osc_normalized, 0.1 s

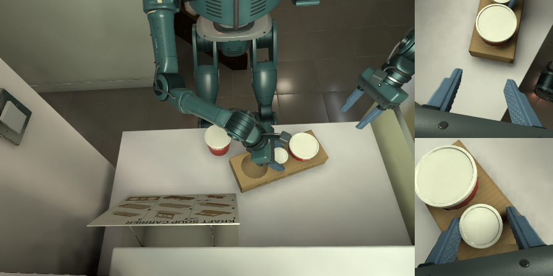R 506 119 65, 6 58 -81, 100 -9 0, 61. L 428 314 159, 29 -43 -85, -93 -33 -15, 59. Base. Camera 835 -27 802, -48 -9 -88, -2 100 -9

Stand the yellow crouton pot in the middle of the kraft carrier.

[-0.002, -0.001, 0.001, 0.000, 0.000, 0.000, -0.18, 0.000, 0.000, 0.000, 0.000, 0.000, 0.000, -0.07, 0.000, 0.000, 0.000]
